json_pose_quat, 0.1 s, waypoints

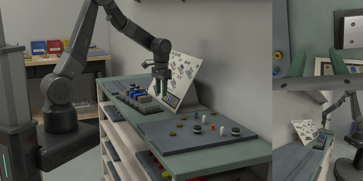R 486 -243 124, 0 0 -100, 43 90 0, 44. Base. Camera -715 -1007 548, 76 58 -28, 60 -80 -3
{"arm": {"position": [0.486, -0.243, 0.124], "rotation": [0.002, -0.222, -0.975, -0.001], "gripper": 0.044}, "base": [0.000, 0.000, 0.000]}

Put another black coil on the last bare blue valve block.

{"arm": {"position": [0.444, -0.337, 0.114], "rotation": [0.000, -0.224, -0.975, -0.001]}}
